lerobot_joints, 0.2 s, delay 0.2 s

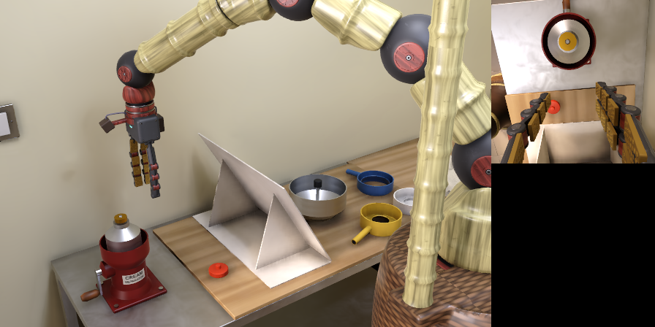R joints -39 39 16 66 0 58 124, 604 459 1056, 0 1 -100, 100 9 1, 65. Torso joints 319. Camera -569 737 1656, 82 -37 -43, -43 -90 -3
{"j1.pos": -38.5, "j2.pos": 39.2, "j3.pos": 16.1, "j4.pos": 65.7, "j5.pos": 0.2, "j6.pos": 58.1, "j7.pos": 123.5, "grip.pos": 49, "t1.pos": 319.1}

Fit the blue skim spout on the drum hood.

{"j1.pos": -30.0, "j2.pos": 29.9, "j3.pos": 18.7, "j4.pos": 74.6, "j5.pos": -0.3, "j6.pos": 56.4, "j7.pos": 104.3, "grip.pos": 93, "t1.pos": 319.1}
